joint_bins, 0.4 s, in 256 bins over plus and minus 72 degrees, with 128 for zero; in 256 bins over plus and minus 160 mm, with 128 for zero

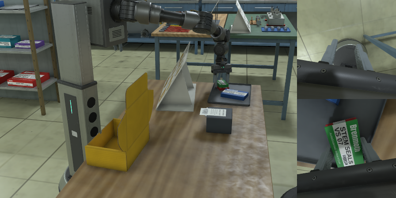R joints 75 55 -104 62 -70 -2 53, 478 -589 21, -12 -13 -98, -72 69 0, 58. L joints 101 20 -118 135 -70 -21 21, 407 170 151, 21 0 -98, 0 -100 0, 40. Torso joints 794. Base. Camera -1290 -1483 726, 72 59 -37, 63 -78 -3

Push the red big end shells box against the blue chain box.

130 129 128 129 127 128 128 120 128 128 128 128 128 128 128 93 128 128 128 128
